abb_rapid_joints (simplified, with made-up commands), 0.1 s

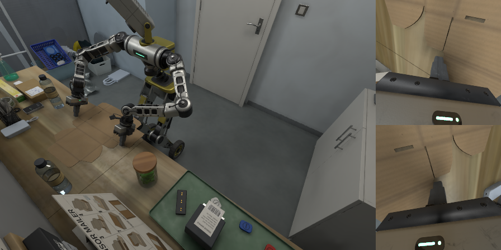R joints 60 46 -76 101 47 -69 -35, 524 -196 767, 46 3 -89, 89 6 46, 0. L joints 64 49 -83 108 44 -72 -21, 498 203 765, 46 3 -89, -89 -6 -46, 0. Torso joints 330. Base. Camera 825 835 1602, -59 -37 -72, -59 81 7
T_ROB_R: MoveAbsJ [60.2,46.1,-75.9,101.5,46.7,-69.2,-35.4], v10, fine, tool0;
T_ROB_R: g_MoveTo 0.0;
T_ROB_L: MoveAbsJ [63.7,48.6,-83.0,107.8,44.0,-71.8,-21.1], v10, fine, tool0;
T_ROB_L: g_MoveTo 0.0;
Set_torso [329.8];
Set_base [0.0,0.0,0.0];

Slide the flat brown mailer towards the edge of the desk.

T_ROB_R: MoveAbsJ [58.3,48.5,-76.0,107.1,43.9,-71.8,-29.2], v300, fine, tool0;
T_ROB_L: MoveAbsJ [63.7,48.9,-83.3,107.8,44.9,-70.0,-24.3], v50, fine, tool0;
T_ROB_L: g_MoveTo 0.1;
Set_base [-0.1,0.0,0.0];
